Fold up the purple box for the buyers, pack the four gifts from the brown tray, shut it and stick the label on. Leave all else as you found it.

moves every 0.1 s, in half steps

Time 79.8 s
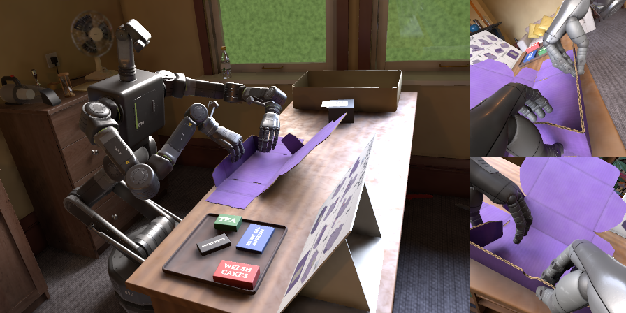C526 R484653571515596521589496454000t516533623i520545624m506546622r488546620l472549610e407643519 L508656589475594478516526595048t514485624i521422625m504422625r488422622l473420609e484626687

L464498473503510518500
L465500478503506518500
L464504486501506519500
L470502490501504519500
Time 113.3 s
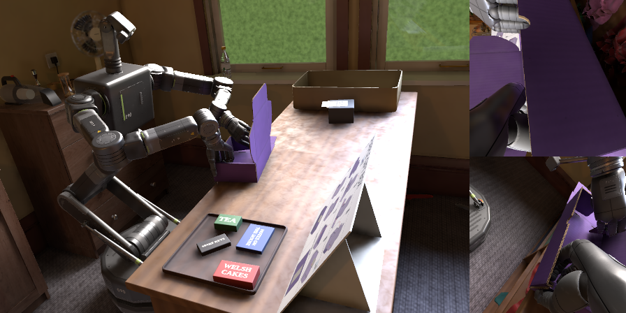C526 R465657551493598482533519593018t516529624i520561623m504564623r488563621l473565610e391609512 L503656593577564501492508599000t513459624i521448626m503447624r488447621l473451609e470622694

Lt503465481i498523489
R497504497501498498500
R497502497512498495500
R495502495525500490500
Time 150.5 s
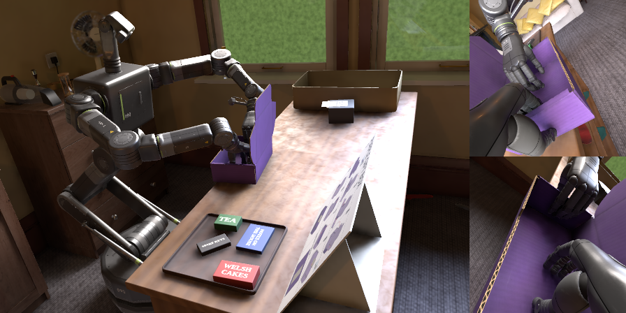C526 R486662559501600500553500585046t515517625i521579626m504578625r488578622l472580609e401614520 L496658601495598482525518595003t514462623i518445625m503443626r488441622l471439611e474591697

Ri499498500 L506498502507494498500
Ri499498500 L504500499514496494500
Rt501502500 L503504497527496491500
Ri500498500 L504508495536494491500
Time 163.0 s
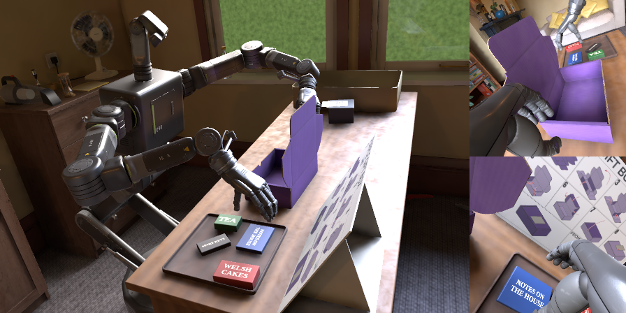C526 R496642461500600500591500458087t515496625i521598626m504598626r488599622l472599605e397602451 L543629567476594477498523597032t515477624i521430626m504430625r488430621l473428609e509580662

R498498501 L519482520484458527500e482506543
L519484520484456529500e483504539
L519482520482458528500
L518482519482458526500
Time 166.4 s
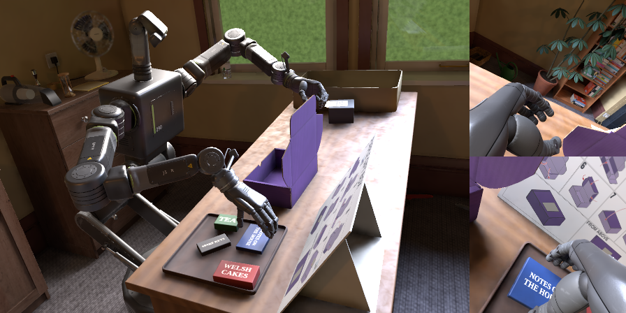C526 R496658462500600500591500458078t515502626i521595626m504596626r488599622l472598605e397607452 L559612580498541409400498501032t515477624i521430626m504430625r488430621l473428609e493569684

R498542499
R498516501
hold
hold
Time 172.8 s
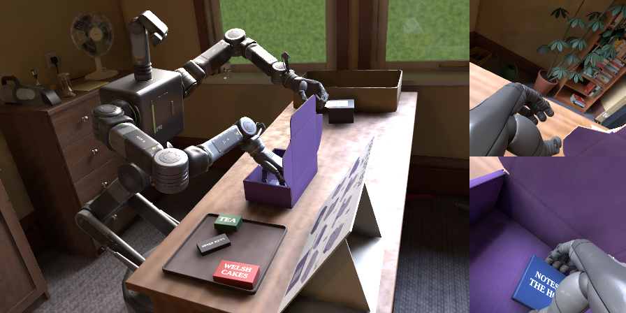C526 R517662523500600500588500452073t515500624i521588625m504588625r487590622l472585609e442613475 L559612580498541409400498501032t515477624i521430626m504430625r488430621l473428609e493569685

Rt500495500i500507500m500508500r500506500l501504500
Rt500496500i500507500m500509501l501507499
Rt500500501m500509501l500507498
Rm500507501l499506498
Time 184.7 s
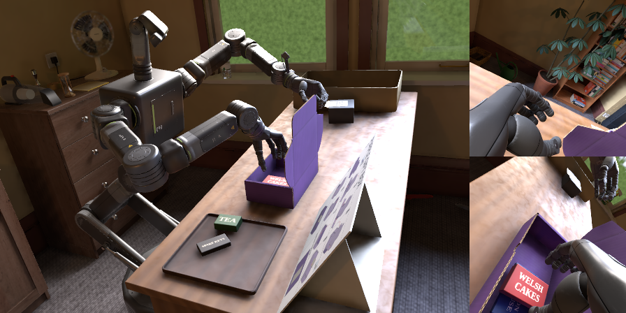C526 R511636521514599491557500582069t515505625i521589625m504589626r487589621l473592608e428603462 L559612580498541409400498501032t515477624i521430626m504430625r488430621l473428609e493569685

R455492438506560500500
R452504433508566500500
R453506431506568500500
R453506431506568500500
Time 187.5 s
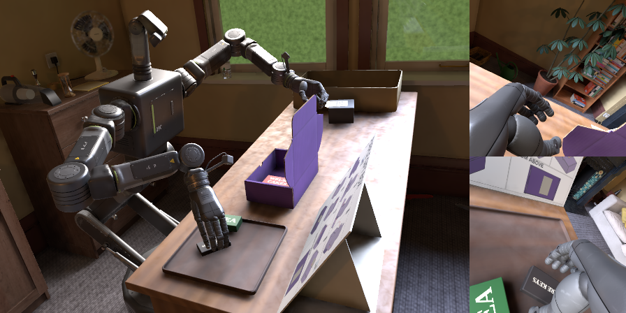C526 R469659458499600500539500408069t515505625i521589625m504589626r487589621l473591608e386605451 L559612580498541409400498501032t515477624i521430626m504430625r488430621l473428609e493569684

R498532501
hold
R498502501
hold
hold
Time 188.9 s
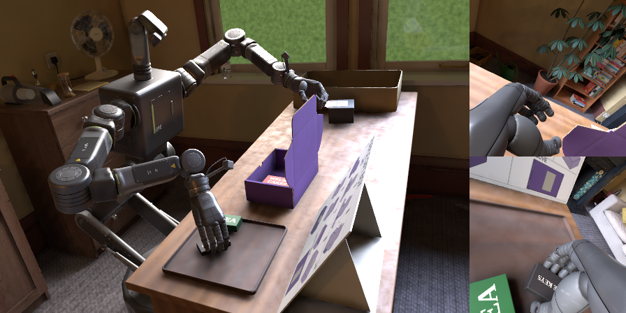C526 R469661458500600500539500408051t515513625i521579626m504579625r487577621l473579609e386607451 L559612580498541409400498501032t515477624i521430626m504430625r488430621l473428609e493569684

Rt500504500i500495500m500495500r500495500l500496500
Rt500504500i500495500m500495500r500495500l500496500
Rt500505500i500494500m500495500r500495500l500496500
Rt500500499i500494500m500495500r501500500l500496500
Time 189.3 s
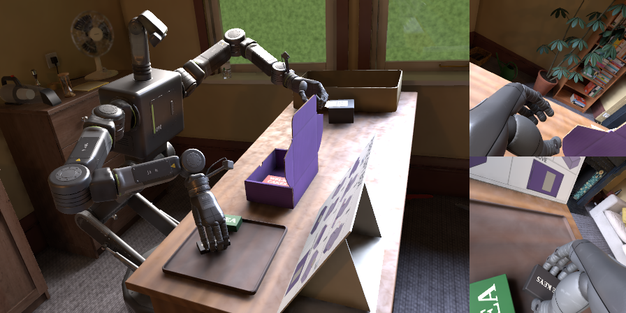C526 R469661458500600500539500408043t515516625i521575626m504573625r487572622l473574609e386607451 L559612580498541409400498501032t515477624i521430626m504430625r488430621l473428609e493569684

Ri500494500m500495500r500501500l500496500
Rt500502500i500498500m500499500r500499500l500496500
Rt500508499i500497499r500499500
Rt501514499i500496499m500500499l500498500
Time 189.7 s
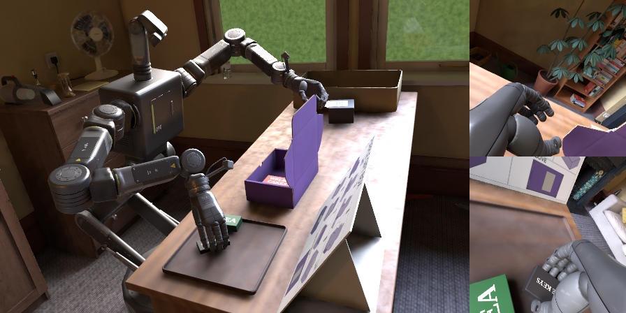C526 R469661458500600500539500408042t515515624i521572626m504572626r487571622l473570609e386607451 L559612580498541409400498501032t515477624i521430626m504430625r488430621l473428609e493569684

Rt501515499i500494499m500497499r500498500
R499474502t500512499i500493499
R500426506i500492499m500495499l500499500
R515402523500496500500t500511498i500492498r500497499e524470496
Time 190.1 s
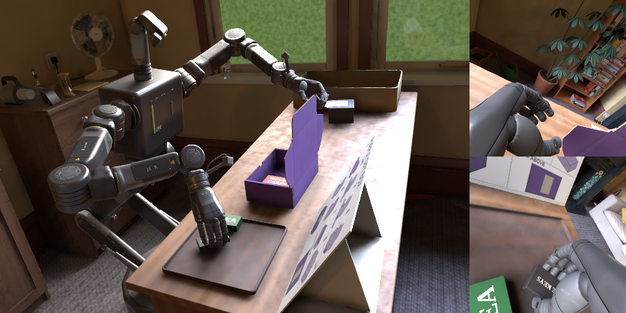C526 R469656459500600500539500408038t516518625i521572626m504572625r487571622l472569609e386605451 L559612580498541409400498501032t515477624i521430626m504430625r488430621l473428609e493569684

R533418555500488500500
R554448583500480500500
R566470601500476500500
R572480609500474500500e608502521
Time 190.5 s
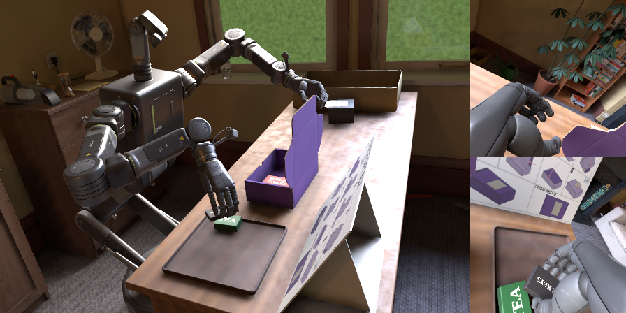C526 R479644473500600500549500413038t516518624i521571625m504571625r487570621l472568609e400603452 L559612580498541409400498501032t515477624i521430626m504430625r488430621l473428609e493569684

R573484611500472500500e609500528
R573482611500472500500e608498536
R569484610500474500500e604500543
R571482611501474498500e602496551
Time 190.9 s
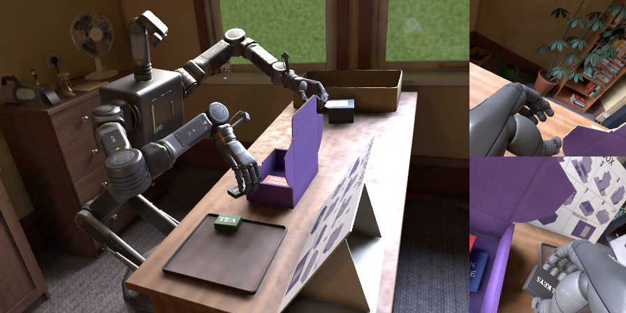C526 R494640496499600500565500424038t516518624i521571625m504571625r487570621l472568609e423603459 L559612580498541409400498501032t515477624i521430626m504430625r488430621l473428609e493569685

R569482610501474498500e596494557
R569482610500472500500e593492563
R571480611502472501500e587490569
R572484609502474499500e581490574
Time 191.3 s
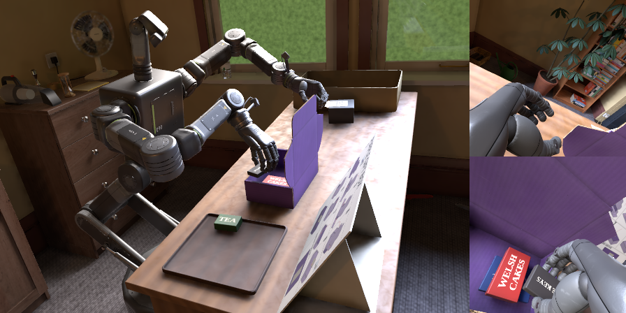C526 R509637519499600500578501438038t516518624i521571625m504571625r487570621l472568609e442601472 L559612580498541409400498501032t515477624i521430626m504430625r488430621l473428609e493569685

R570484606501474498500e574488578
R570492606501478498500e568492583
R573502605501486498500e565496595
R559510580501494498500e549500580
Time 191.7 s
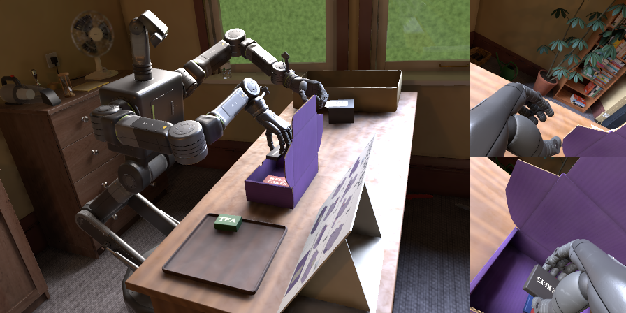C526 R522636538499600500586501450038t516518624i521571625m504571625r487570621l472568609e456599489 L559612580498541409400498501032t515477624i521430626m504430625r488430621l473428609e493569685

R530506541
hold
hold
Rt499512498i500494499
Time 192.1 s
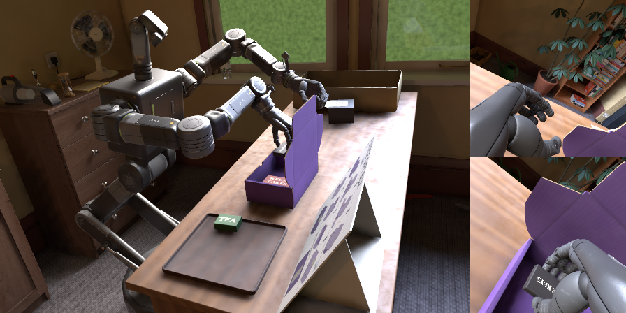C526 R528637546500600500587500451038t516518624i521571625m504571625r487570621l472568609e459599495 L559612580498541409400498501032t515477624i521430626m504430625r488430621l473428609e493569684

R498498499
R500504500
R502528499
R504554495500498500500
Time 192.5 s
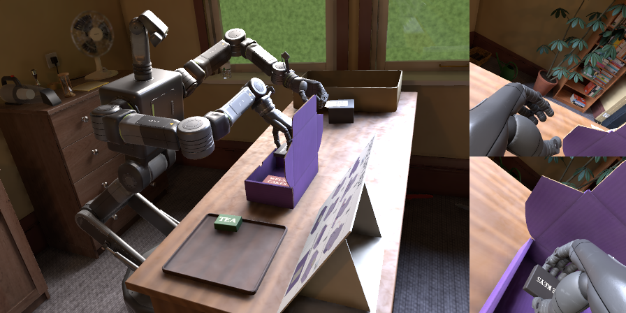C526 R529639546500600500587500451038t515518624i521571625m504571625r487570621l472568609e459600495 L559612580498541409400498501032t515477624i521430626m504430625r488430621l473428609e493569685

R504570495
R504572495
R501572498
R499568498e497532503
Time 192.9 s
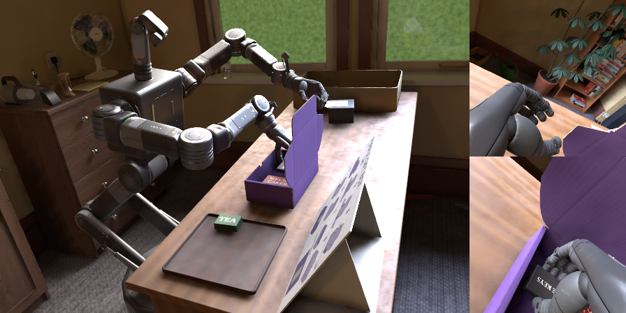C526 R530654545500600500588500452038t515518624i521571625m504571625r487570621l472568609e458609495 L559612580498541409400498501032t515477624i521430626m504430625r488430621l473428609e493569684

R498552499
R499532498
R498512499
hold
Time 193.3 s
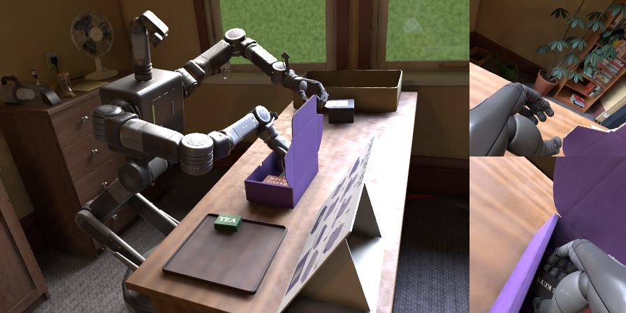C526 R530662545500600500588500452038t515518624i521571625m504571625r487570621l472568609e458612495 L559612580498541409400498501032t515477624i521430626m504430625r488430621l473428609e493569685

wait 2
Rt500506499i500497499m500498499r500499500
Rt499500500i500500501m500499500r500499500
Rt500499500i500501500m500501500r500501500l500501500
Rt500499500i500502500m500502500r500502500l500502500
R496502499t500499500i500503500m500503500r500503500l500503500
Rt500498500i500504500m500503500r500503500l500504500
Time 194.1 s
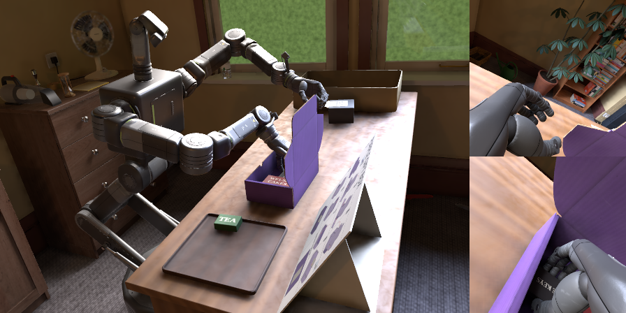C526 R530662545500600500588500452042t515515624i521573625m504573625r487572621l472570609e458612495 L559612580498541409400498501032t515477624i521430626m504430625r488430621l473428609e493569684

Rt500492500i500511500m500512500r500511500l500513500
Rt500485500i500519500m500519500r500514500l500520499
Rt500478499i500526499m500524499r500517501l500521497
Rt500477498i500527497m501526498r500517500l500518495
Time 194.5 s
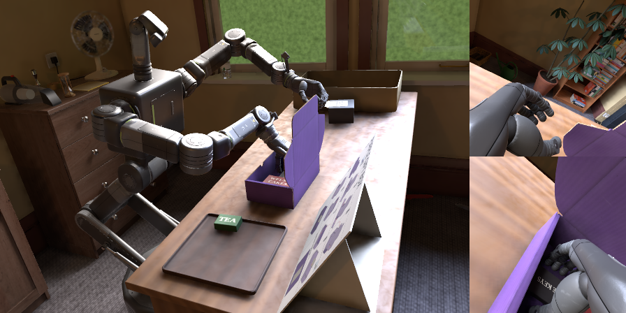C526 R530662545500600500588500452072t515502625i521590625m504589625r487586622l472590609e458612495 L559612580498541409400498501032t515477624i521430626m504430625r488430621l473428609e493569684

Rt500488499i500518498m501525497r500514500l500512495
Rt500498500i500504500m501520497r500510499
Rt500503501i500496502m500509499l500502499
Rt500503501i500494502m499493502
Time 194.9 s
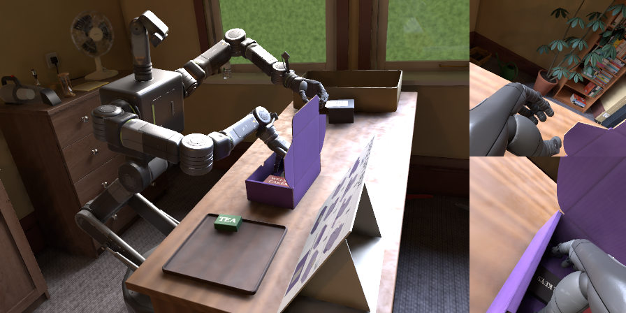C526 R530663545500600500588500452096t515490624i521606624m505614622r487600622l473599605e458613495 L559612580498541409400498501032t515477624i521430626m504430625r488430621l473428609e493569684

R496468501t500503501i500496501m499488503
R491416504t500503501i500496501m500493503
R485380502t500501500i500499500m500494501e508438494
R478374496t500499500e503432488
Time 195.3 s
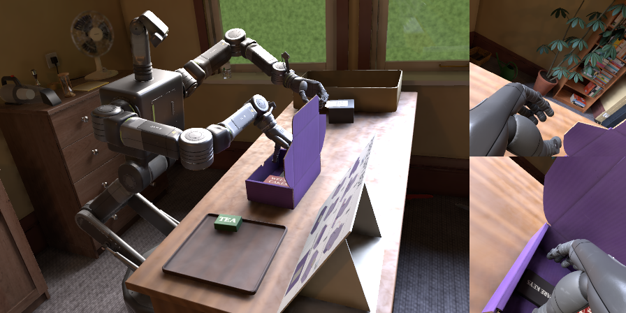C526 R529649546500600500588500452093t515494625i521600625m504605625r487601621l472601604e459606494 L559612580498541409400498501032t515477624i521430626m504430625r488430621l473428609e493569685

R464402473500498500500
R444448441500496500500
R429484412500494500500
R419502395500494500500e418508399
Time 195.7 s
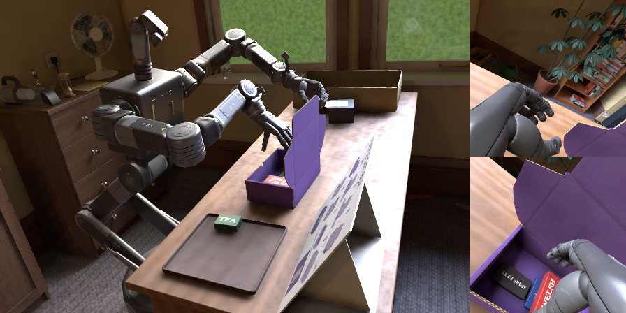C526 R521636538501600500588499453094t515492624i521601625m504601625r487601621l472601604e451600482 L559612580498541409400498501032t515477624i521430626m504430625r488430621l473428609e493569684

R416508392501492502500e403506401
R414510391501492502500e389508405
R415510394500492500500e380508417
R416512392499494502500e371506425
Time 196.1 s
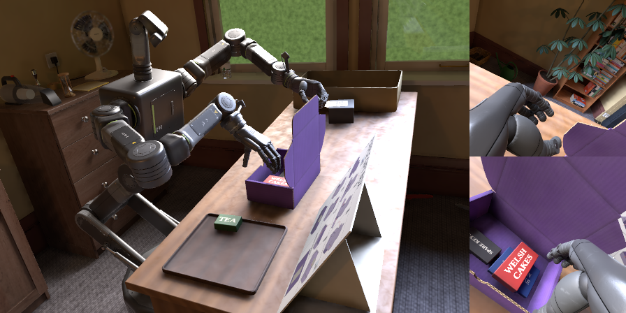C526 R504638516500600500591500458094t515492624i521601625m504601625r487601621l472601604e429602462 L559612580498541409400498501032t515477624i521430626m504430625r488430621l473428609e493569685

R416510392499494502500e364502438
R416510390499494502500e353498447
R414510389500492500500e343494461
R416510392500492500500e344488478
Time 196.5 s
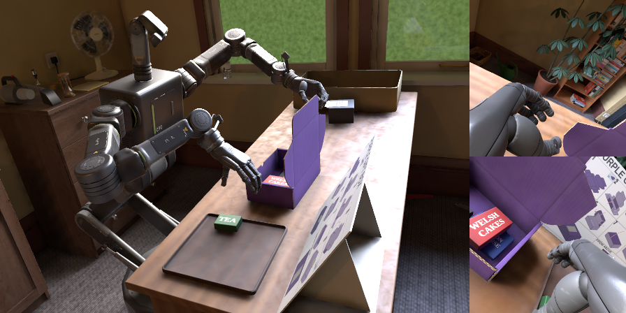C526 R485641491500600500593500463094t515492624i521601625m504601625r487601621l472601604e400602452 L559612580498541409400498501032t515477624i521430626m504430625r488430621l473428609e493569685

R430508414
R464502457500498500500
hold
hold
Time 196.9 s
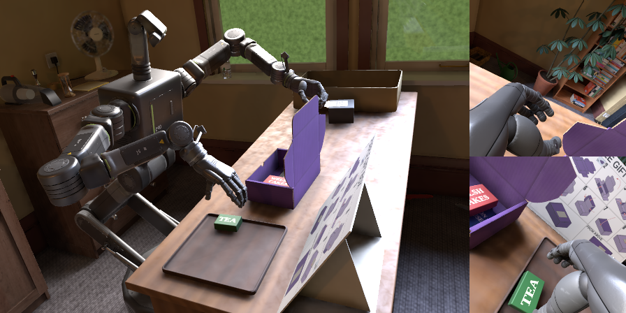C526 R476642480500600500594500466094t515492624i521601625m504601625r487601621l472601604e383600451 L559612580498541409400498501032t515477624i521430626m504430625r488430621l473428609e493569684

R502498501
R498514499
R496546501500502500500
R496572501
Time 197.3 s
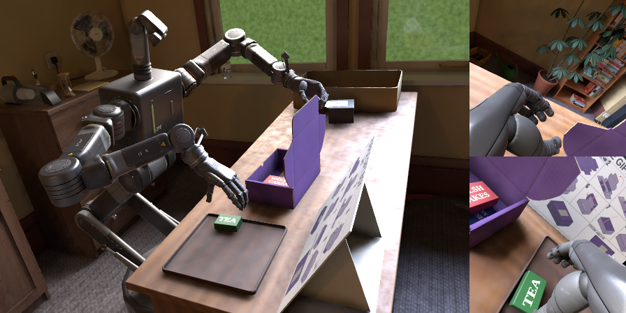C526 R476646480500600500594500465094t515492624i521601625m504601625r487601621l472601604e383601451 L559612580498541409400498501032t515477624i521430626m504430625r488430621l473428609e493569684

R496582501
R498568501
R498542501
R498520501
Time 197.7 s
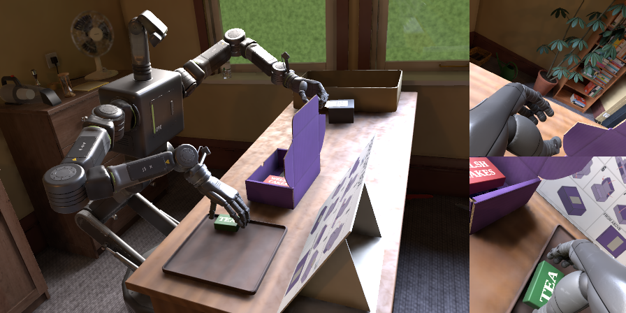C526 R476660480500600500594501465094t515492624i521601625m504601625r487601621l472601604e383606451 L559612580498541409400498501032t515477624i521430626m504430625r488430621l473428609e493569684

hold
hold
hold
R500498500t500505500i500494500m500494500r500494500l500496502
hold
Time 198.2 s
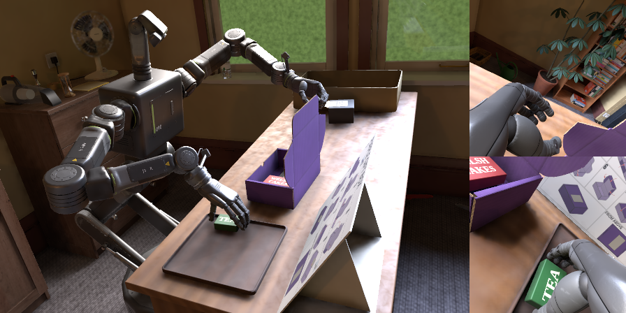C526 R476661480500600500594500465091t515493624i521600625m504600625r487600621l472601604e383606451 L559612580498541409400498501032t515477624i521430626m504430625r488430621l473428609e493569684

Ri500495500m500494500r500494500
Rt500504500i500495500m500495500r500494500l500497501
Rt500505500i500494500m500495500r500494500
Rt500505500m500495500r500494500
